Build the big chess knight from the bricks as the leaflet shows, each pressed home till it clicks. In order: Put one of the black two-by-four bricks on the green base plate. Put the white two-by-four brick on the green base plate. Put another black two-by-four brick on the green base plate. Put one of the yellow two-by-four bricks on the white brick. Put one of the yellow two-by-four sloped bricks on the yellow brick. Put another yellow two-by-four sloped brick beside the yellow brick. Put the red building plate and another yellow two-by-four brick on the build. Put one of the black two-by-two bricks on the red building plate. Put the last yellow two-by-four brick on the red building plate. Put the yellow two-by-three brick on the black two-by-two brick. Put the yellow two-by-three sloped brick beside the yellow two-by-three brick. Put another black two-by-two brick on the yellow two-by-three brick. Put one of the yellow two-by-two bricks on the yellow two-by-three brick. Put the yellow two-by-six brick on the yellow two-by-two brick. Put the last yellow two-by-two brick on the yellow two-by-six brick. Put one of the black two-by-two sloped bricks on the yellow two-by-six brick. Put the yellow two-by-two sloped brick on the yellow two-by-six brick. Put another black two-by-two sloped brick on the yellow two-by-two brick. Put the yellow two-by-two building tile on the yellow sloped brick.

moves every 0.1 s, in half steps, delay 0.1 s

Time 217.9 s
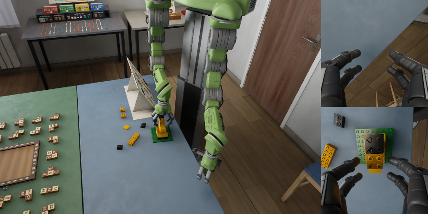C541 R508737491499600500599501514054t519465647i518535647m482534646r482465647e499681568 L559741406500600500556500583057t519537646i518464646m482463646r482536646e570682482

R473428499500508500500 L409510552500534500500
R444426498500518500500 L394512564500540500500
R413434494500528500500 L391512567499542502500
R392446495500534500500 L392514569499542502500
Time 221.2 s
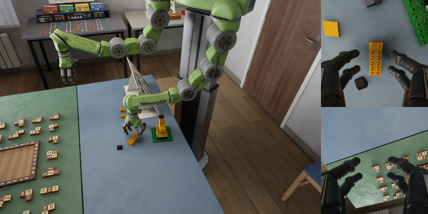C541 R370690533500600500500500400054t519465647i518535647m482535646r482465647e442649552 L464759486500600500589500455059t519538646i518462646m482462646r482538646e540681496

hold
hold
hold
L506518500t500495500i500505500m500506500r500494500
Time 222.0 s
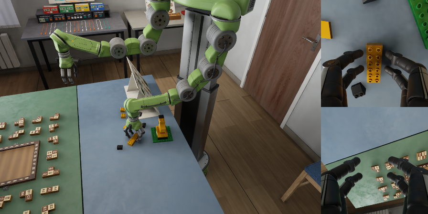C541 R370691533500600500500500400054t519465647i518535647m482535646r482465647e442649552 L465766486500600500589500455036t519525646i518474647m482473646r482526647e539682496

Lt500490497i500515496m500515496r500485496
Lt500497500i500503500m500503500r500497500
Lt500495499i500507498m500507498r500493498
Lt500487496i500519493m500520493r500480493
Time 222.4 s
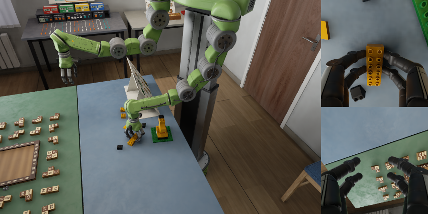C541 R370690533500600500500500400054t519465647i518535647m482535646r482465647e442649552 L465767486500600500589500455029t519522646i518478646m482477646r482522646e539682496

L503498499t500478491i500532485m500532485r500468485
Lt500478490i500532485m500532485r500468484
Lr500468485
L504492501
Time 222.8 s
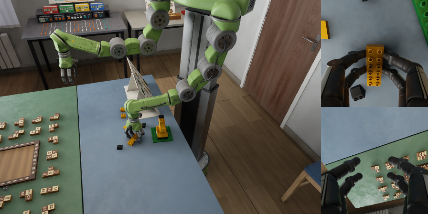C541 R370691533500600500500500400054t519465647i518535647m482535646r482465647e442649552 L465767486500600500589500455025t519521645i518479645m482479645r482521645e539682496

L504484501
L508466503500498500500
L516446503500494500500
L532426506500488500500
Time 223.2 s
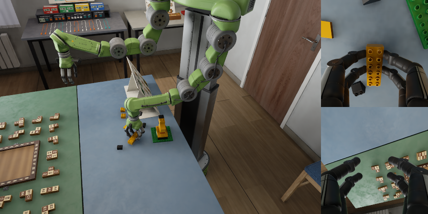C541 R370691533500600500500500400054t519465647i518535647m482535646r482465647e442649552 L466760486500600500590500457025t519521645i518479645m482479645r482520645e542683497

L552412509500480500500
L571406513500472500500
L585410516501466498500
L593420519501462498500e577488511
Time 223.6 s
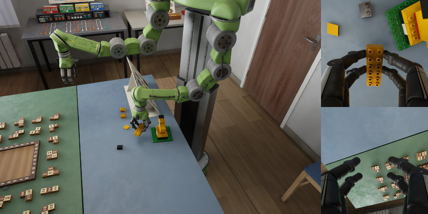C541 R370691533501600500500500400054t519465647i518535647m482535646r482465647e442649552 L479742488499600500596501474025t519521645i518479645m482479645r482520645e557683499

L599430519501460498500
L601442519501458496500
L601456519501458496500
L585478516501464496500
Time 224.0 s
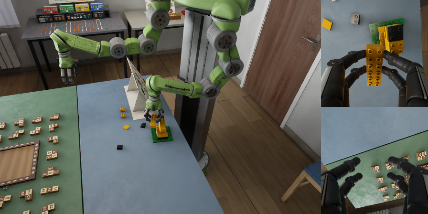C541 R370690533500600500500500400054t519465647i518535647m482535646r482465647e442649552 L499729492499600500600501502025t519521645i518479645m482479645r482520645e576681501

L561502512501474498500
L535514508501486498500
L518510504
L506502500
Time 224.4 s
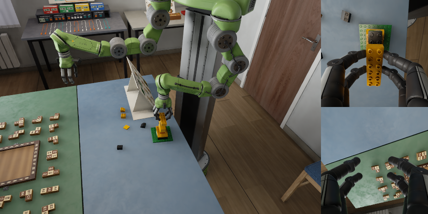C541 R370690533500600500500500400054t519465647i518535647m482535646r482465647e442649551 L508730494499600500599501514025t519521645i518479645m482479645r482520645e584681502

hold
hold
L499504515500498500500
L496508530
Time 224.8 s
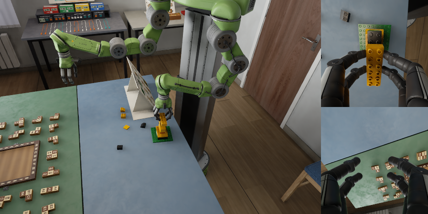C541 R370691533500600500500500400054t519465647i518535647m482535646r482465647e442649551 L508730495500600500599500515025t519521645i518479645m482479645r482520645e584681502

L496512530
L497514520500500500500
L499512510
L503508505
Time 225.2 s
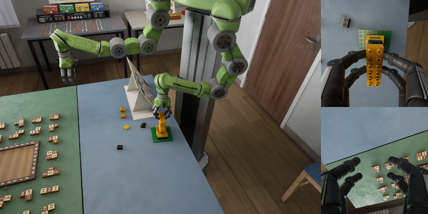C541 R370691533500600500500500400054t519465647i518535647m482535646r482465647e442649551 L507733499500600500599500515025t519521645i518479645m482479645r482520645e583682501

R504496499 L504506501
L504506499
hold
hold
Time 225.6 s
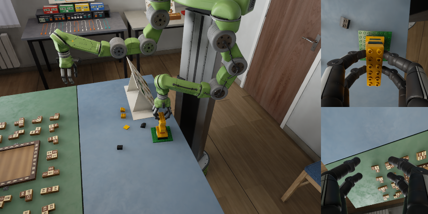C541 R370690533500600500500500400054t519465647i518535647m482535646r482465647e442648551 L507734499500600500599500515025t519520645i518479645m482479645r482520645e583683501

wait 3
L504504499
L506506500
L506514500
L506524500
L507530498
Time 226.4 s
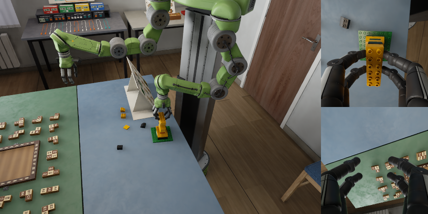C541 R370690533500600500500500400054t519465647i518535647m482535646r482465647e442648551 L507735499500600500599500515025t519520645i518479645m482479645r482520645e583683501

L509534499
L509532499
L509532499
hold
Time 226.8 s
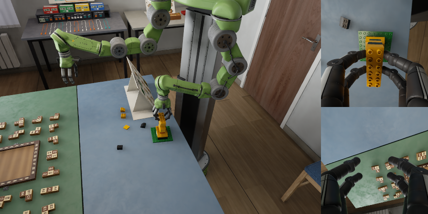C541 R371690533500600500500500400054t519465647i518535647m482535646r482465647e442649551 L507736499499600500599501515025t519521644i518480645m482479645r482520644e583683501

hold
L507514498t500489497i500516495m500516495r500483495
L507500498t500499500i500500501m500500501r500499500
L504498499t500501500i500499500r500501500
L504500499t500502500m500499500r500501500
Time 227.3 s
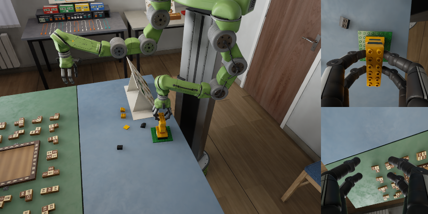C541 R370691533500600500500500400054t519465647i518535647m482535646r482465647e442649551 L507735499500600500599500515028t519522645i518478646m482478646r482521645e583683501

Lt500502499i500499499m500499499r500501499
Lt500502500i500498500m500498500r500501500
Lt500509501i500489501m500490501r500511501
Lt500509501i500487501m500487501r500512501
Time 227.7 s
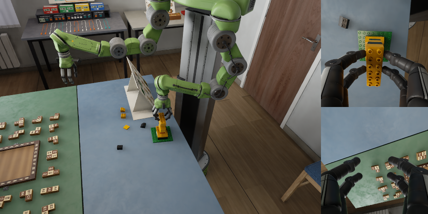C541 R370690533500600500500500400054t519465647i518535647m482535646r482465647e442648551 L507735499500600500599500515033t519524645i518476645m482476645r482523645e584683501

L502498501t500508501i500490501m500490501r500510501
L502490501t500504501
L502478501
L503454499
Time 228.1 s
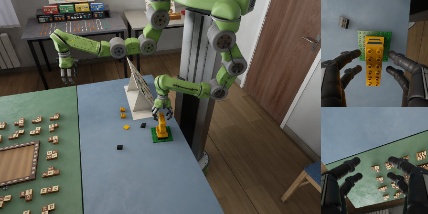C541 R370690533500600500500500400054t519465647i518535647m482535646r482465647e442648551 L507734499500600500599500515053t519534646i518465646m482465647r482534646e583682501

L504432499t500501500
L502444501
L502474501
L502496501
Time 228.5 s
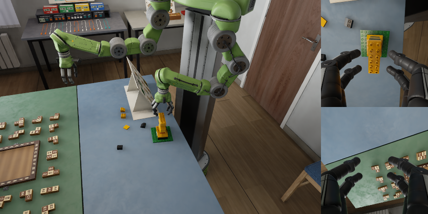C541 R370690533500600500500500400054t519465647i518535647m482535646r482465647e442648551 L507723499500600500599500515054t519535646i518465646m482465647r482534646e582680501

hold
hold
hold
L504500499
R504498501 L506500500
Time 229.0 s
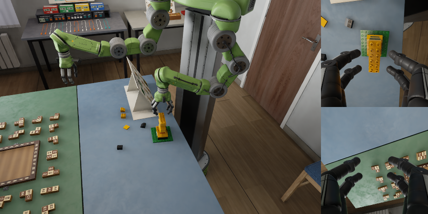C541 R370690533500600500500500400054t519465647i518535647m482535646r482465647e442648551 L507723499500600500599500515054t519535646i518465646m482465647r482534646e582679501

hold
hold
hold
B501502498
B507511490
